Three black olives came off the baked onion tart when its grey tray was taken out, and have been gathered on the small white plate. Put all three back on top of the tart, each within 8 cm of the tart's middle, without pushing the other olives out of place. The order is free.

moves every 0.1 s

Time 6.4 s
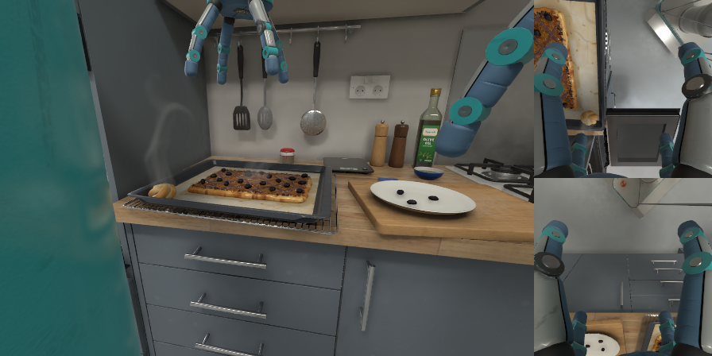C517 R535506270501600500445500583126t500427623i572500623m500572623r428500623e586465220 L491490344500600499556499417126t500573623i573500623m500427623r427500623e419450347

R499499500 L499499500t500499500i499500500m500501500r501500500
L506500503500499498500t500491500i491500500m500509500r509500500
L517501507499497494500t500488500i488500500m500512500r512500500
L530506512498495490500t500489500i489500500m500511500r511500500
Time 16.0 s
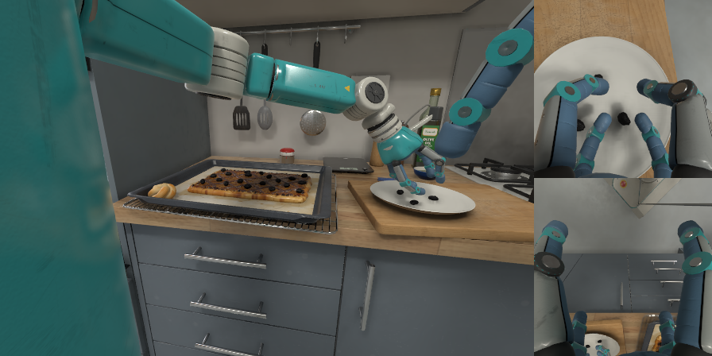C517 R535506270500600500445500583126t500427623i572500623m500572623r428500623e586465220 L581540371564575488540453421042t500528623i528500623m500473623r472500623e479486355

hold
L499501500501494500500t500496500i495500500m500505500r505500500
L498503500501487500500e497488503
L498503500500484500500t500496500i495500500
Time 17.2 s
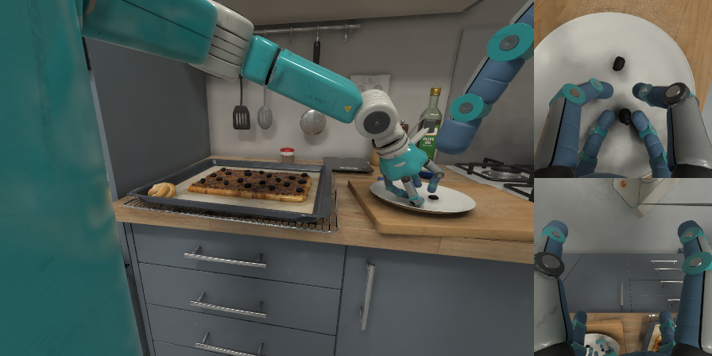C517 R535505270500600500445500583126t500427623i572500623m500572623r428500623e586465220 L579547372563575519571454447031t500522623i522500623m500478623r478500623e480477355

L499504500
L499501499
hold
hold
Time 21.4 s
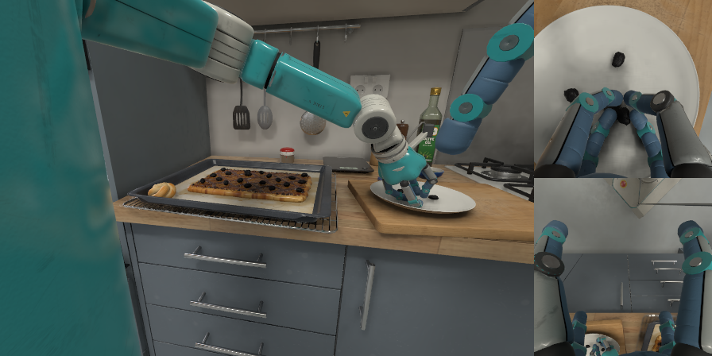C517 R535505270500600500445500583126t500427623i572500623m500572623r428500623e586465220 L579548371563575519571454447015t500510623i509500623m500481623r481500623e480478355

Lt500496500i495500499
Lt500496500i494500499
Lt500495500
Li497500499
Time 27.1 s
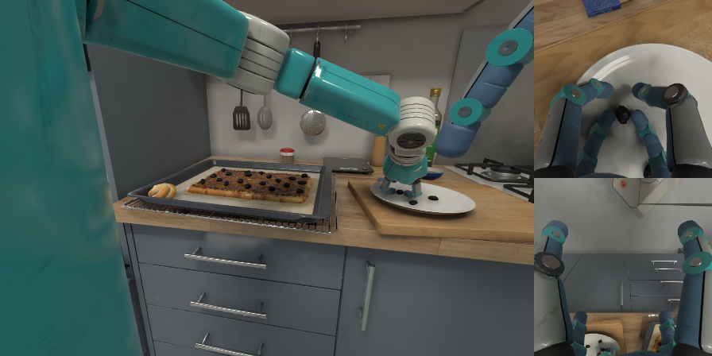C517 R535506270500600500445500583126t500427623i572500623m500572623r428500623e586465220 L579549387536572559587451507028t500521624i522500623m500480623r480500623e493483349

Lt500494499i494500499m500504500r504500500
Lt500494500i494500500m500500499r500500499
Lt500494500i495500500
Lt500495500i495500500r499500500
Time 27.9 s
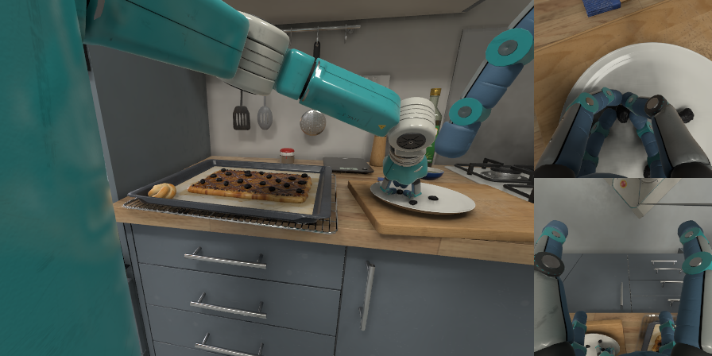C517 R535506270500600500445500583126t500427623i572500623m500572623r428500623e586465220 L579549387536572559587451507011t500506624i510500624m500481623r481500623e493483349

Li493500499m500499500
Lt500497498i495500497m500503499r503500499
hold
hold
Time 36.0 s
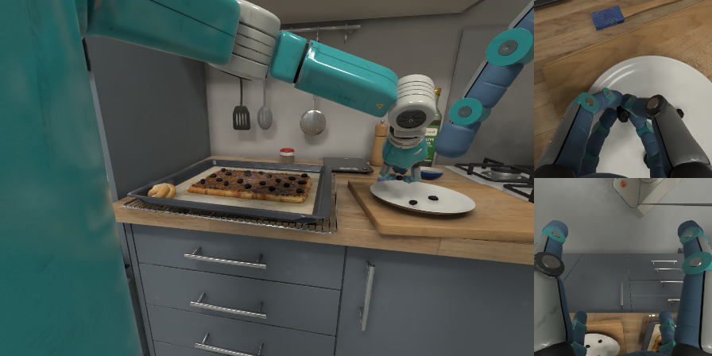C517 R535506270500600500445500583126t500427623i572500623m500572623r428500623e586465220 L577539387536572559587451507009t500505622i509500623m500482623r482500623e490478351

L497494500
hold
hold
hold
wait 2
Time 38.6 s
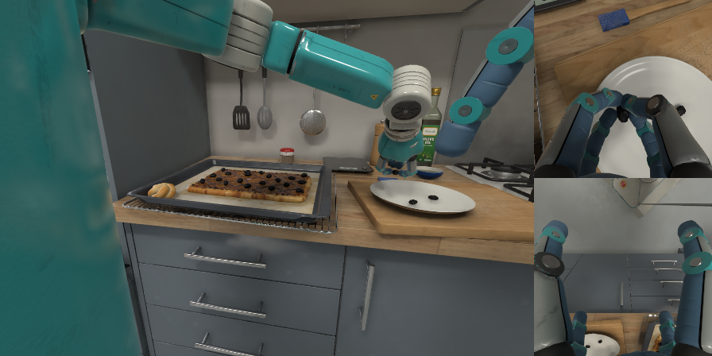C517 R535506270500600500445500583126t500427623i572500623m500572623r428500623e586465220 L573536387535572560587451508010t500505622i509500623m500482623r482500623e486473353

L461475493499496501500
L457475492499496501500
L455478492499496500500
L454480492499496500500
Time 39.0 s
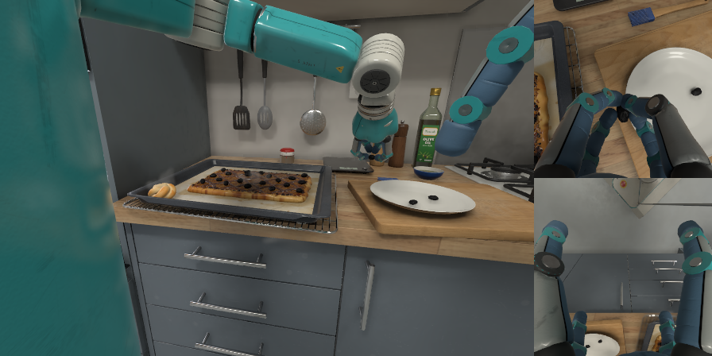C517 R535506270500600500445500583126t500427623i572500623m500572623r428500623e586465220 L556526384531573561587452514010t500505622i509500623m500482623r482500623e470466357

L454481492499496501500
L454482492499496501500
L453484492499497501500e460484498
L452486492498497501500
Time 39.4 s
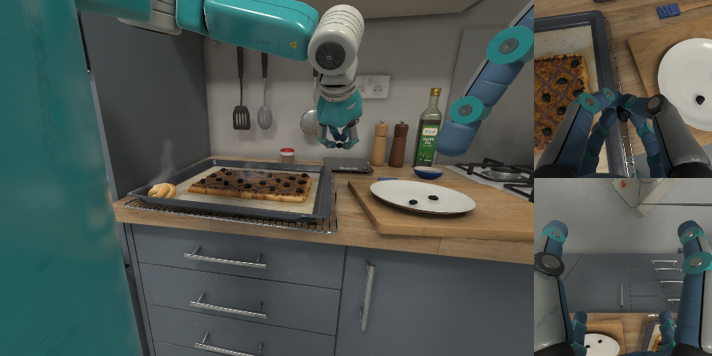C517 R535506270500600500445500583126t500427623i572500623m500572623r428500623e586465220 L536519381527574561586453519010t500505622i509500623m500482623r482500623e452459358

L452487492498496501500
L452488492499496500500
L453489492499496500500
L458492492499496501500
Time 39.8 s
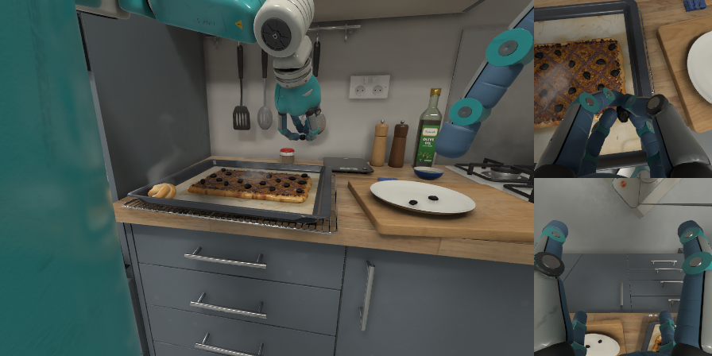C517 R535506270500600500445500583126t500427623i572500623m500572623r428500623e586465220 L515514377524575561585453524010t500505622i509500623m500482623r482500623e433456354

L465494494499496501500
L474496496499497501500
L482498497499498500500
L491499498
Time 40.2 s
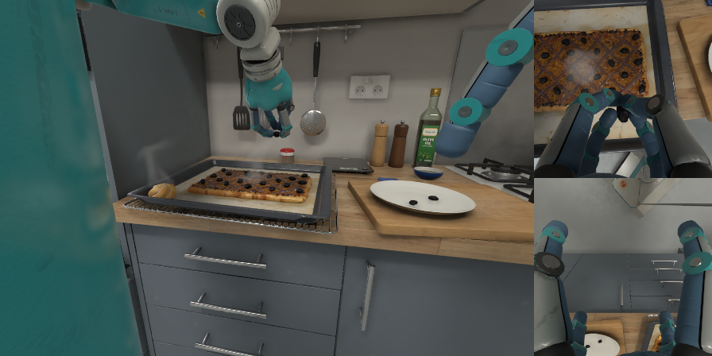C517 R535506270500600500445500583126t500427623i572500623m500572623r428500623e586465220 L504513375521576561584454529010t500505622i509500623m500482623r482500623e423455350

hold
hold
hold
hold
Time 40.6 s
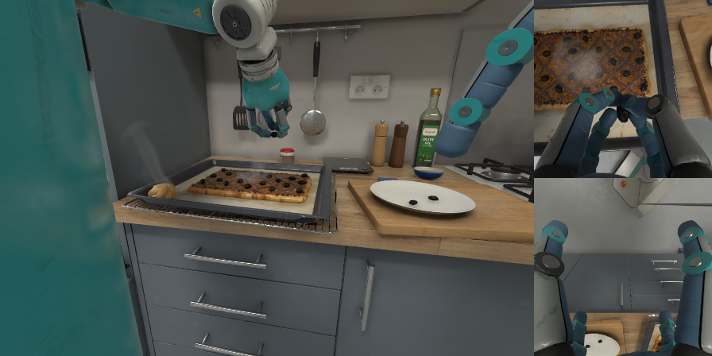C517 R535506270500600500445500583126t500427623i572500623m500572623r428500623e586465220 L503513375521576561584454529010t500505622i509500623m500482623r482500623e422455350

hold
hold
Lt500498500
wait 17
L496501510498500501500
L493505521496500502500
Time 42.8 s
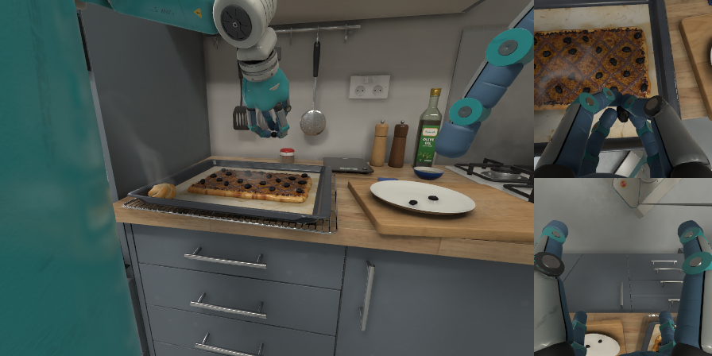C517 R535506270500600500445500583126t500427623i572500623m500572623r428500623e586465220 L502513377520577560584455529009t500505623i509500623m500482623r482500623e422455350

L491513531495500502500
L490520536494500502500
L490526537494500502500
L491529535494500501500
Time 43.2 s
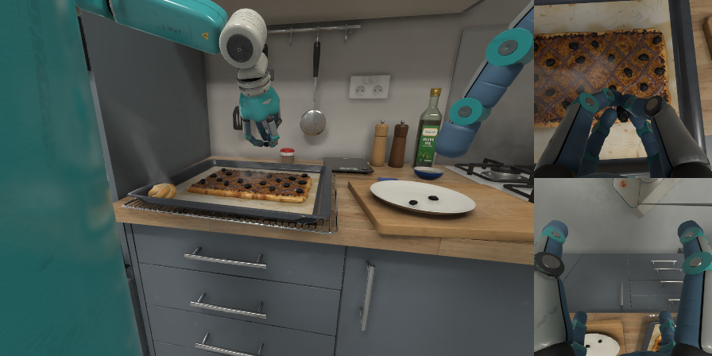C517 R535506270500600500445500583126t500427623i572500623m500572623r428500623e586465220 L498522391517583554586461533009t500505623i509500623m500482623r482500623e421456350

L490530535495500501500
L490529534495500502500
L491525531495500502500
L492520528495500501500e512505506
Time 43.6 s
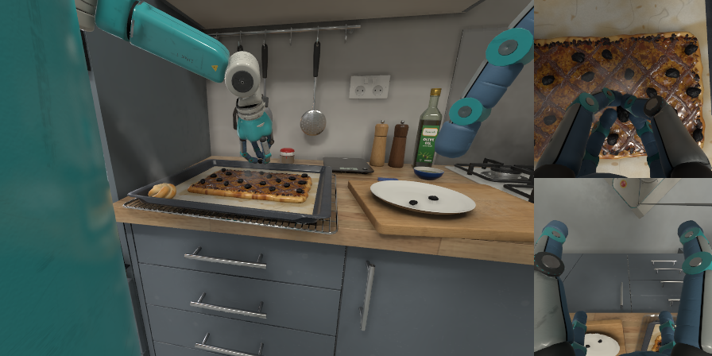C517 R535506270500600500445500583126t500427623i572500623m500572623r428500623e586465220 L494535406515587547587466536009t500505623i509500623m500482623r482500623e426460353

L493514522496500501500e512503505
L496508515
L497503507499500500500
L498500502
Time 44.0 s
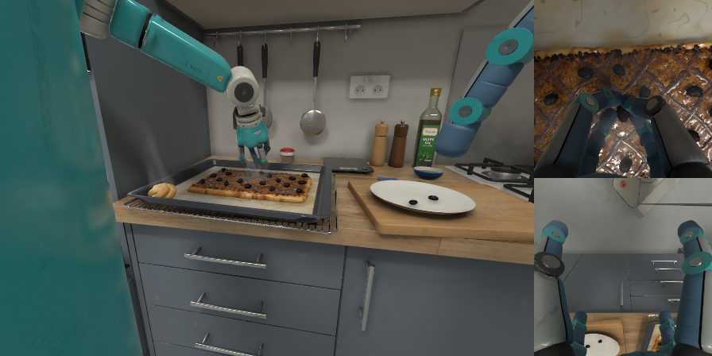C517 R535506270500600500445500583126t500427623i572500623m500572623r428500623e586465220 L492540413514589543587468538009t500505623i509500623m500482623r482500623e429461354

hold
hold
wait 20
L500500500
L500505500
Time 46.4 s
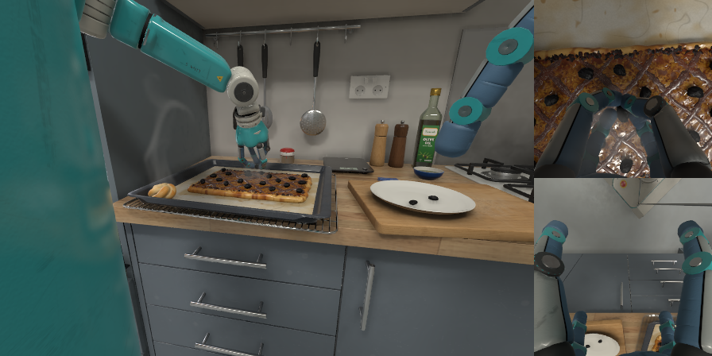C517 R535506270500600500445500583126t500427623i572500623m500572623r428500623e586465220 L492540413514589543587468538009t500505623i509500623m500482623r482500623e429461354

L500511499
L499513499
L499512500
L499509500
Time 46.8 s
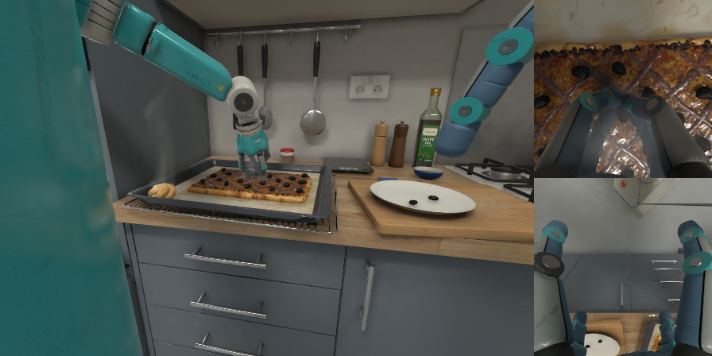C517 R535506270500600500445500583126t500427623i572500623m500572623r428500623e586465220 L492545413514589543587468538009t500505623i509500623m500482623r482500623e431463355

L500505500t500499499
Lt500504500i502500500m500500499r500500499
L499500499t500513500i510500500m500496500r497500500
Lt500516500i516500501m500494501r494500501
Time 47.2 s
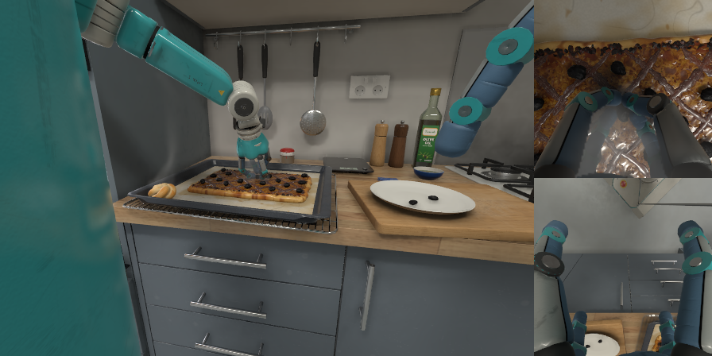C517 R535506270500600500445500583126t500427623i572500623m500572623r428500623e586465220 L492547413514589543587468538015t500510623i512500623m500482622r482500622e431464356

Lt500515500i514500500
Li508500500
Lm500497501r496500501
Lm500497500r495500500
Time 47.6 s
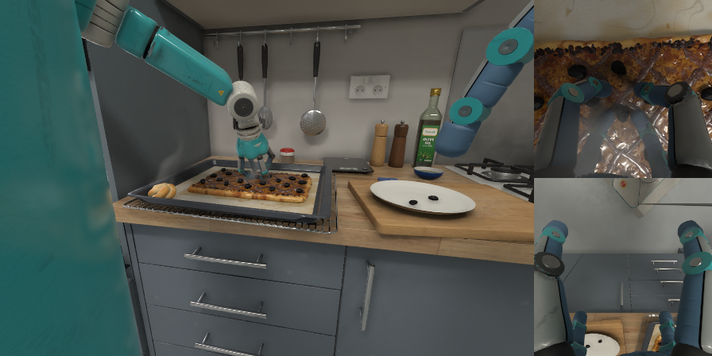C517 R535506270500600500445500583126t500427623i572500623m500572623r428500623e586465220 L492547413514589543587468538032t500524623i524500623m500479623r479500623e431464356

Lm500496500
Lm500496501r495500501
Lt500499500i499500500m500496501
hold
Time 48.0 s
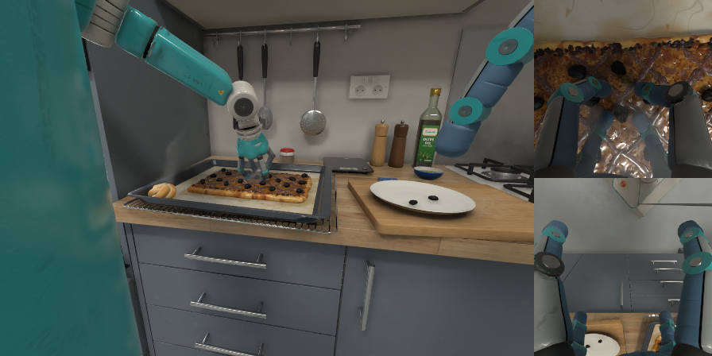C517 R535506270500600500445500583126t500427623i572500623m500572623r428500623e586465220 L492547413514589543587468538034t500524623i524500623m500477623r476500623e431464356

Lr497500501
L499498500
L499494500501502500500
L501490499501505500500t500504500i504500500m500493501r493500501
L504483498502509499500m500496500r496500500
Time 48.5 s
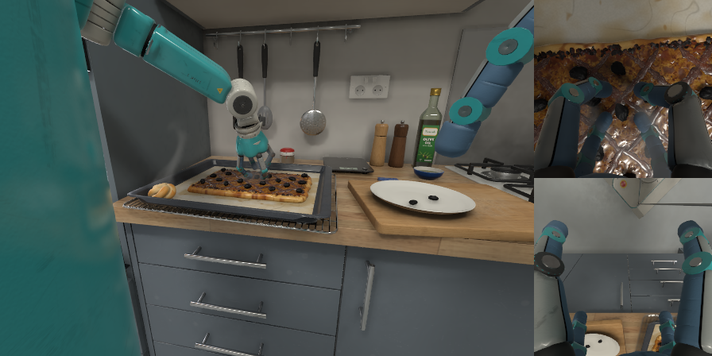C517 R535506270500600500445500583126t500427623i572500623m500572623r428500623e586465220 L492545413516589543588468534037t500524623i524500623m500474623r473500623e430463355

L508478496502512499500m500498500r499500500
L516476493503515498500m500501500
L524476490503517498500m500501500
L533479488503518498500
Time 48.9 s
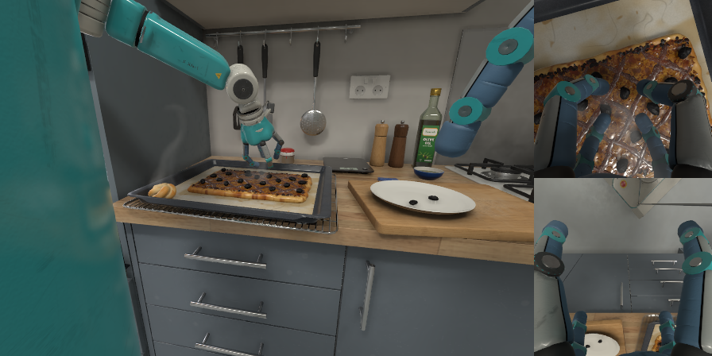C517 R535506270500600500445500583126t500427623i572500623m500572623r428500623e586465220 L499536410527587542593465514042t500527623i527500623m500472623r472500623e428461354

L540483486503518498500
L545487483503518497500
L547490482503517497500
L549493482503516497500e527502507
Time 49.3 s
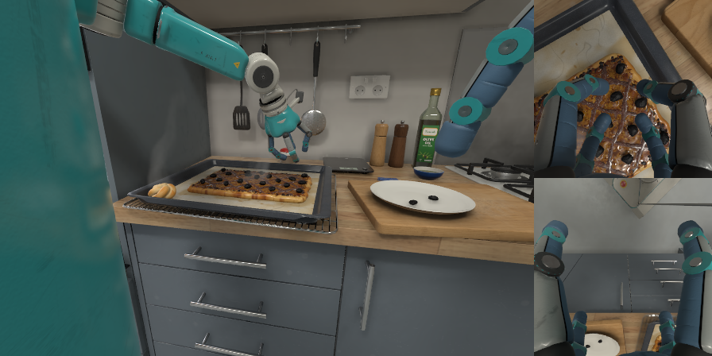C517 R535506270500600500445500583126t500427623i572500623m500572623r428500623e586465220 L519530404540584537591461488042t500527623i528500623m500472623r472500623e435461356

L550496482502515497500
L550498482502515497500
L549500482502515497500
L549501482502515497500
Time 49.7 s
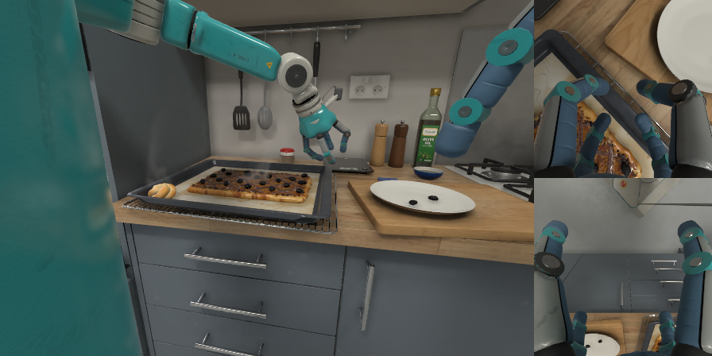C517 R535506270500600500445500583126t500427623i572500623m500572623r428500623e586465220 L541530396551581529584458466042t500527623i528500623m500472623r472500623e448464359

L549503482501514497500
L549504482501514497500
L549505482501515497500
L549506482501516497500
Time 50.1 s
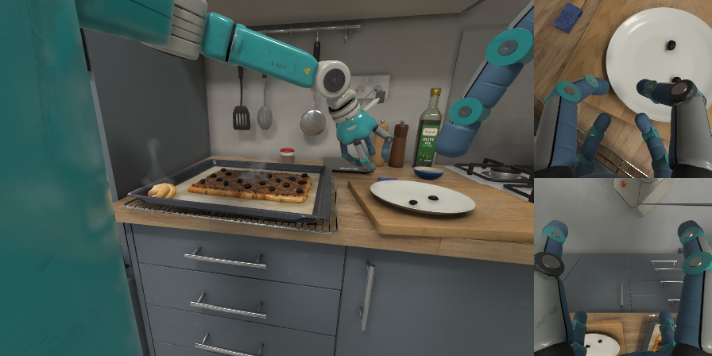C517 R535506270500600500445500583126t500427623i572500623m500572623r428500623e586465220 L563532388560578518573456448042t500527623i528500623m500472623r472500623e464470359

L548507482501516496500
L548508483501517496500
L546509484501517496500
L540509486500516496500
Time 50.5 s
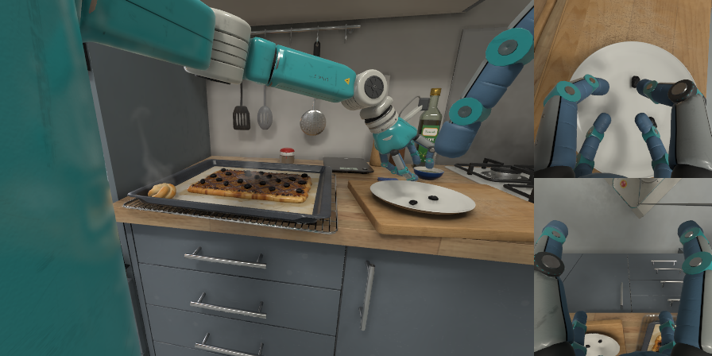C517 R535506270500600500445500583126t500427623i572500623m500572623r428500623e586465220 L584537381566575503556453432042t500527623i528500623m500472623r472500623e482481354

L531508489500514496500
L521506493501511497500
L512504495501508498500
L505501497
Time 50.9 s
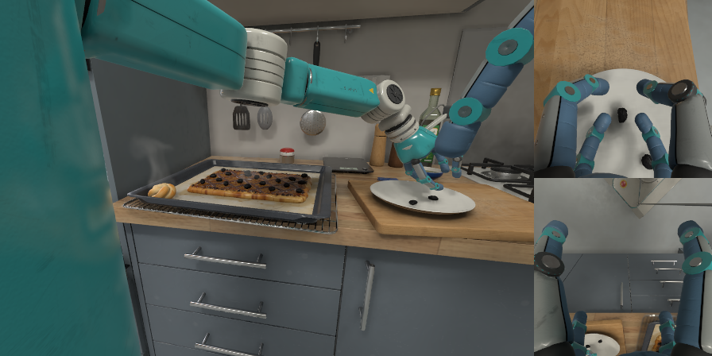C517 R535506270500600500445500583126t500427623i572500623m500572623r428500623e586465220 L594540377569572492542451424042t500527623i528500623m500472623r472500623e494489347

hold
hold
hold
L497507501500493500500t500497500i496500500m500505500r505500500
L495516502500487500500t500496500i495500500
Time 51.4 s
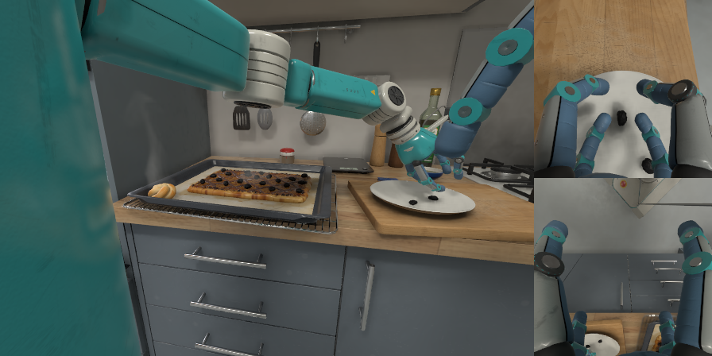C517 R535506270500600500445500583126t500427623i572500623m500572623r428500623e586465220 L594542377569572494545451425040t500527623i527500623m500473623r473500623e494489347

L495517501500491500500i495500500m500505500r505500500
L497512500500497500500t500499500i498500499m500503499r503500499
L499507499t500498500i497500499m500504499r504500499
L500504499t500499500m500502499r502500499
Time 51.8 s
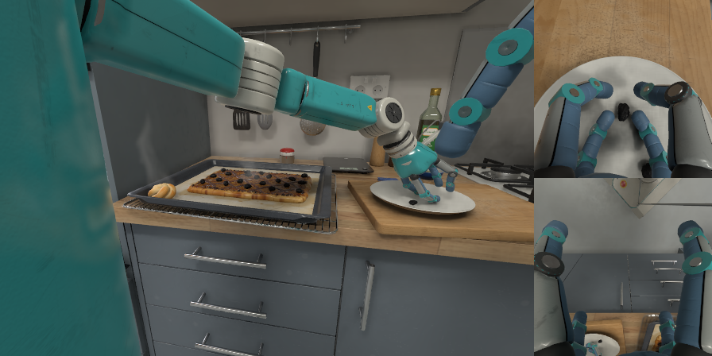C517 R535506270500600500445500583126t500427623i572500623m500572623r428500623e586465220 L593548377569572500551451429032t500523623i522500623m500478623r478500623e492491348

Li497500499m500503499r503500499
L499500499t500499501i500500501m500499501r499500501
Lt500499500i499500500m500502500r502500500
Lt500498500i499500500
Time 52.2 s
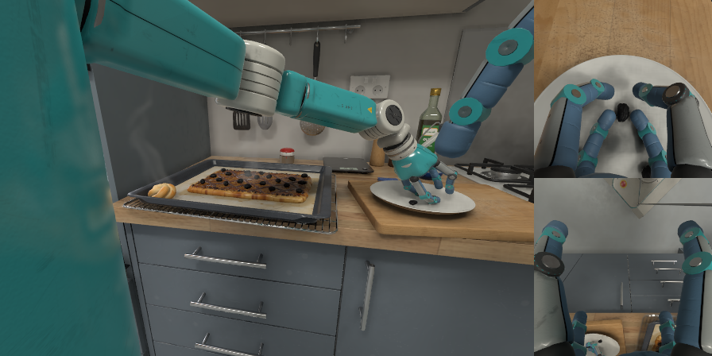C517 R535506270500600500445500583126t500427623i572500623m500572623r428500623e586465220 L593549377569572500551451429029t500522623i521500623m500480623r480500623e492492348

Lt500499500i501500501m500498501r499500501
Li501500501m500498501
hold
L499500500m500498500r498500500
Lm500498500r497500500
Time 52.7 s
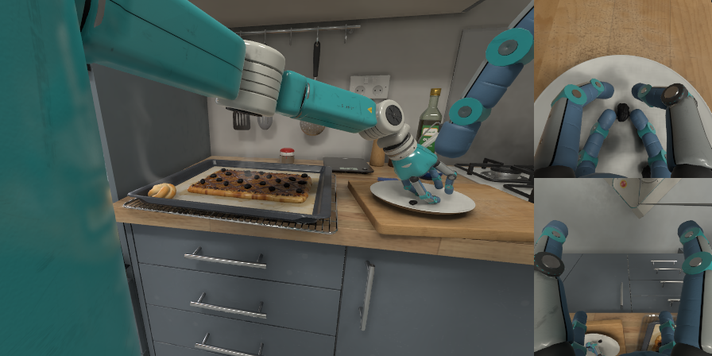C517 R535506270500600500445500583126t500427623i572500623m500572623r428500623e586465220 L593549377569572500551451429028t500521623i522500624m500480623r480500623e492492348

Lm500497501
Lm500497501
Lr497500501
Lm500496501r497500501
Lt500496500i495500500m500502501r501500501
Lt500495500i494500500m500503501r503500501
Lt500495500i494500500m500504501r504500501
Lt500495500i494500499m500505500r505500500
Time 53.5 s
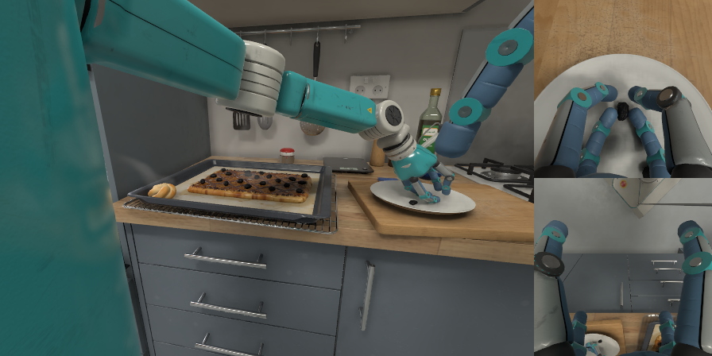C517 R535506270500600500445500583126t500427623i572500623m500572623r428500623e586465220 L593549378569572500551451429020t500516623i516500624m500483623r483500623e492492348

Lt500495500i494500500m500506500r505500500
Lt500495500i494500500m500501500r501500500
L500499499t500495500i494500500
Lt500495500i494500499r499500499
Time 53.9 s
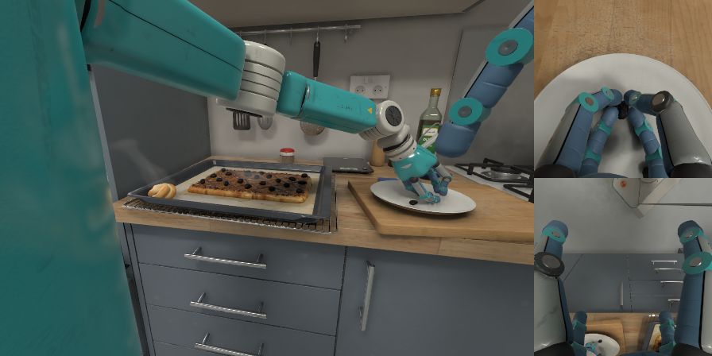C517 R535506270500600500445500583126t500427623i572500623m500572623r428500623e586465220 L593549377569572500551451429012t500510623i510500624m500484624r484500624e493492348

Lt500495499i494500499
Lt500495500i494500500
Lt500498499i498500499m500503499r502500499
Li497500497m500504498r503500499
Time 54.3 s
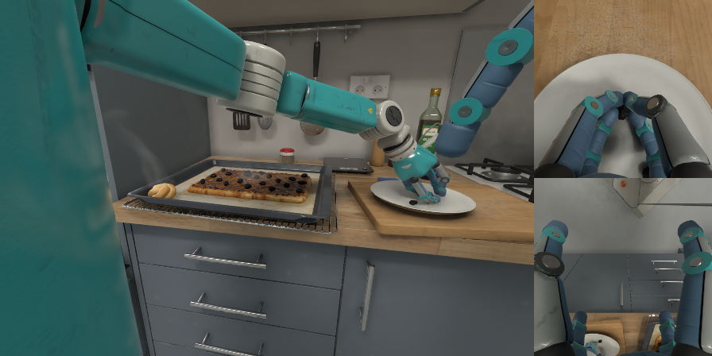C517 R535506270500600500445500583126t500427623i572500623m500572623r428500623e586465220 L593549377569572500551451429009t500507624i507500624m500485624r483500623e493492348

Lt500498498i497500497
Lr503500499
Lm500503499
hold
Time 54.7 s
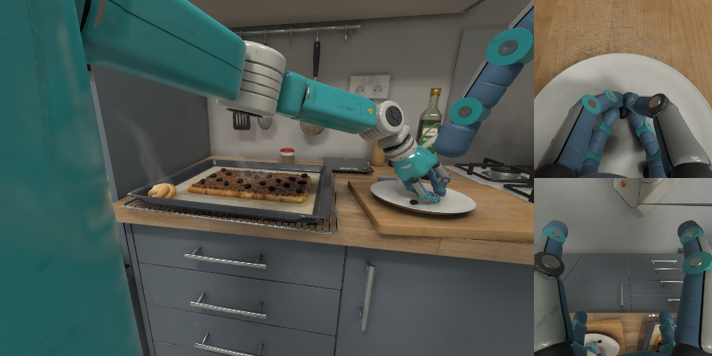C517 R535506270500600500445500583126t500427623i572500623m500572623r428500623e586465220 L593550377569572500551451429008t500507623i507500623m500486623r484500623e493492348

hold
hold
hold
hold
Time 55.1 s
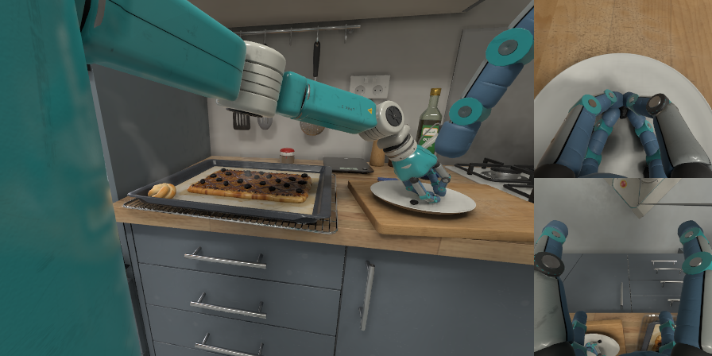C517 R535506270500600500445500583126t500427623i572500623m500572623r428500623e586465220 L593550377569572500551451429007t500507623i507500623m500487623r484500623e493492348

hold
hold
hold
hold
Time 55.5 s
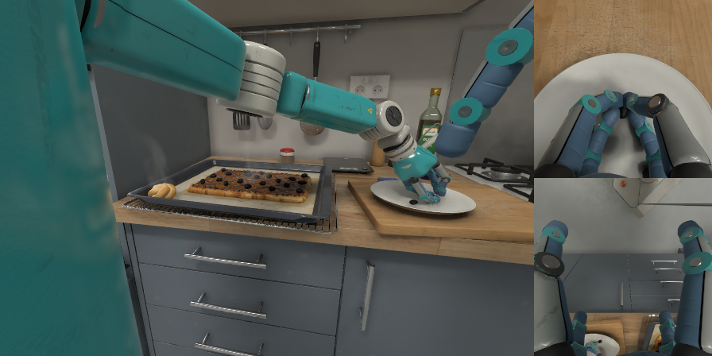C517 R535506270500600500445500583126t500427623i572500623m500572623r428500623e586465220 L593550377569572500551451429007t500507623i507500623m500487623r484500623e493492348

hold
hold
hold
Lt500499499
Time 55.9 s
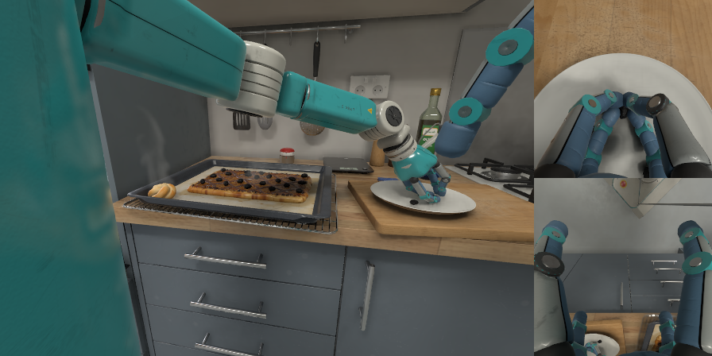C517 R535506270500600500445500583126t500427623i572500623m500572623r428500623e586465220 L593550377569572500551451429007t500507623i507500623m500487623r484500623e493492348

hold
hold
hold
hold
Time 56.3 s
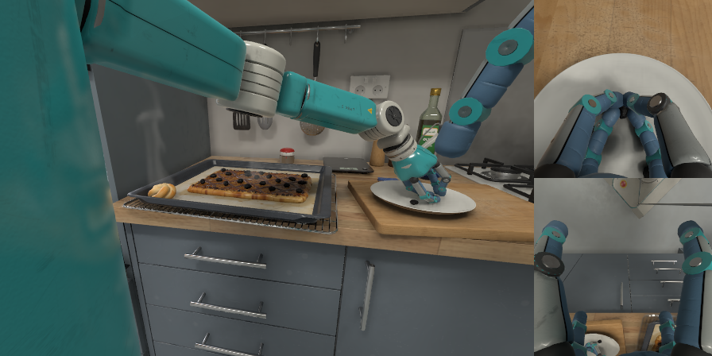C517 R535506270500600500445500583126t500427623i572500623m500572623r428500623e586465220 L593550377569572500551451429008t500508623i507500623m500487623r484500623e493492348

hold
hold
hold
hold
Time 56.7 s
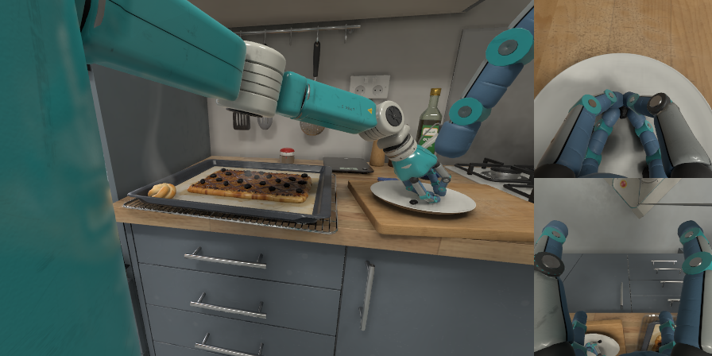C517 R535506270500600500445500583126t500427623i572500623m500572623r428500623e586465220 L593550377569572500551451429008t500508623i507500623m500487623r484500623e493492348

hold
hold
hold
hold
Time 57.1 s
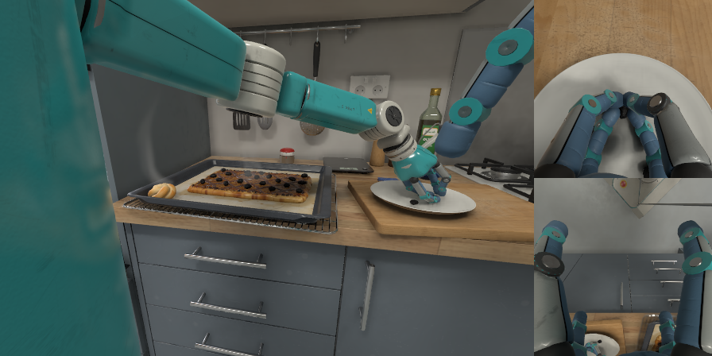C517 R535506270500600500445500583126t500427623i572500623m500572623r428500623e586465220 L593550377569572500551451429008t500508623i507500623m500487623r484500623e493492348

hold
hold
hold
hold
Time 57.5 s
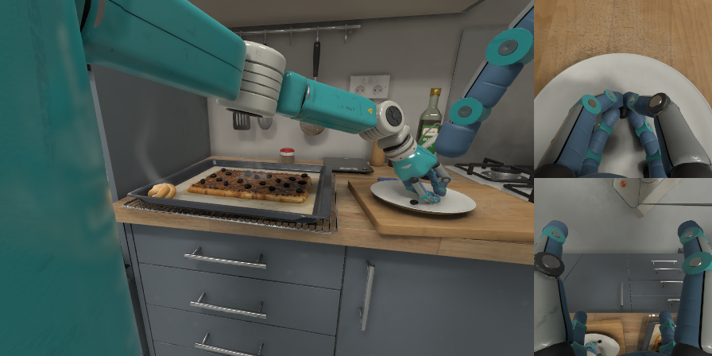C517 R535506270500600500445500583126t500427623i572500623m500572623r428500623e586465220 L593550377569572500551451429008t500508623i507500623m500487623r484500623e493492348

hold
hold
hold
hold
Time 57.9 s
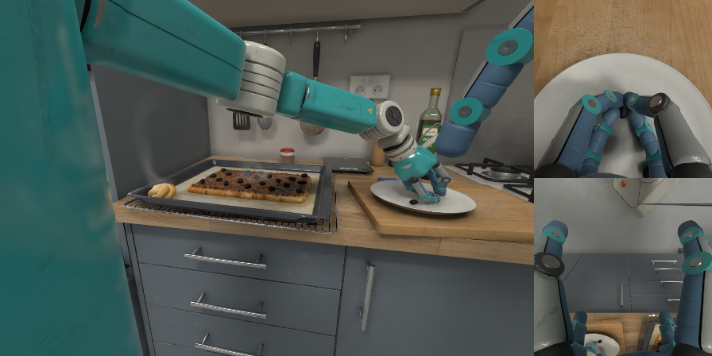C517 R535506270500600500445500583126t500427623i572500623m500572623r428500623e586465220 L593550377569572500551451429008t500508623i507500623m500487623r484500623e493492348

hold
hold
hold
hold
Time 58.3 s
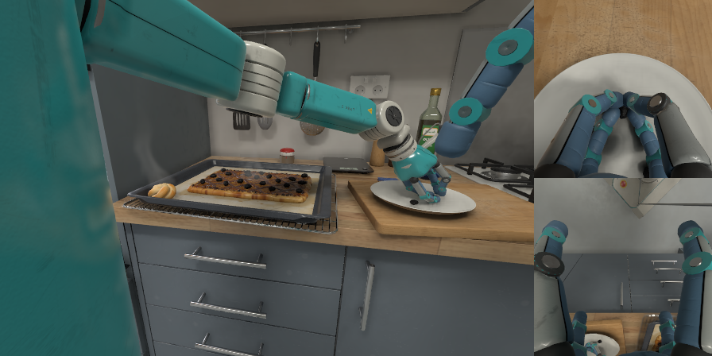C517 R535506270500600500445500583126t500427623i572500623m500572623r428500623e586465220 L593550377569572500551451429008t500508623i507500623m500487623r484500623e493492348

hold
hold
hold
hold
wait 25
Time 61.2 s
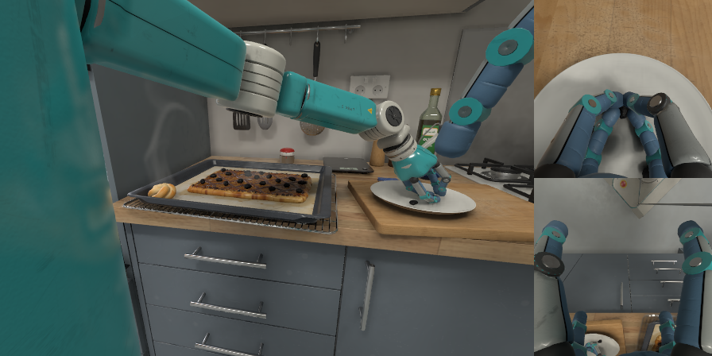C517 R535506270500600500445500583126t500427623i572500623m500572623r428500623e586465220 L593550377569572500551451429008t500508623i507500623m500487623r484500623e493492348

L499497499
hold
L499496500
L499494500
